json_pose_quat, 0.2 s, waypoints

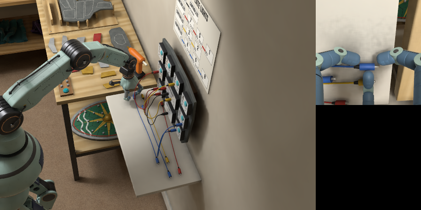R 581 279 815, 8 0 -100, 59 81 5, 28, tips 0 -22 132, 19 11 133, -19 11 133. Base. Camera 168 -1186 2425, 24 63 -74, 95 -31 5
{"arm": {"position": [0.581, 0.279, 0.815], "rotation": [0.038, 0.309, 0.950, 0.013], "gripper": 0.028, "thumb": [0.000, -0.022, 0.132], "index": [0.019, 0.011, 0.133], "middle": [-0.019, 0.011, 0.133]}, "base": [0.000, 0.000, 0.000]}

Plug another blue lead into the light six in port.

{"arm": {"position": [0.595, 0.273, 0.804], "rotation": [0.049, 0.308, 0.950, 0.014], "gripper": 0.029}}
